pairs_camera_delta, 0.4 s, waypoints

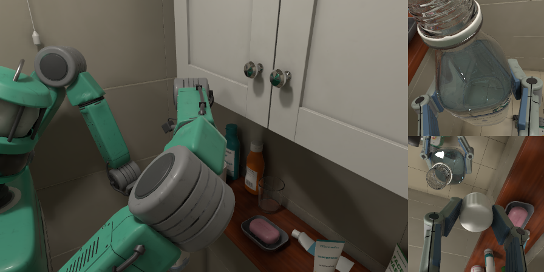R -26 103 765, 1 90 44, 79 -27 54, 37. L -79 260 807, 67 67 -30, -65 34 -69, 69. Camera 1764, 0 -90 -44

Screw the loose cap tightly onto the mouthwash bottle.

R: position x=-56 y=+7 z=-28 rotation rx=+0.6 ry=+0.2 rz=-0.3 grip=-9 | L: position x=-1 y=-2 z=-1 rotation rx=-0.1 ry=-0.5 rz=-0.5 grip=-2
